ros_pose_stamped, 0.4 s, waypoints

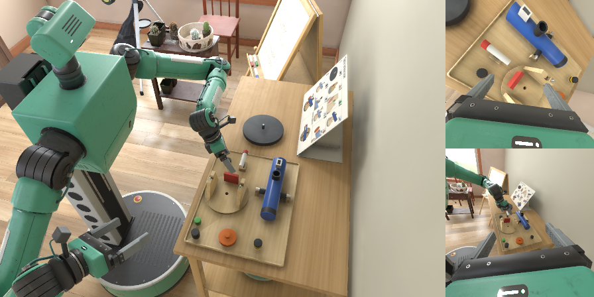R 369 -373 406, 45 84 -30, 87 -34 35, 110. L 503 93 137, 46 -7 -89, 38 -89 26, 110. Base. Camera 690 -663 1100, -18 63 -75, 97 23 -4
right_pose: {position: {x: 0.3691, y: -0.3730, z: 0.4064}, orientation: {x: -0.600, y: -0.538, z: -0.556, w: 0.203}}
right_gripper: {position: 0.1100}
left_pose: {position: {x: 0.5032, y: 0.0929, z: 0.1370}, orientation: {x: 0.945, y: 0.222, z: 0.222, w: 0.087}}
left_gripper: {position: 0.1100}
base: {forward: 0.0000, left: 0.0000, turn_left: 0.000}

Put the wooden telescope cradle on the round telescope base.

right_pose: {position: {x: 0.3692, y: -0.3729, z: 0.4063}, orientation: {x: -0.600, y: -0.539, z: -0.556, w: 0.202}}
left_pose: {position: {x: 0.4815, y: 0.0833, z: 0.1333}, orientation: {x: 0.958, y: 0.001, z: 0.285, w: 0.029}}
base: {forward: 0.0000, left: 0.0002, turn_left: 0.000}
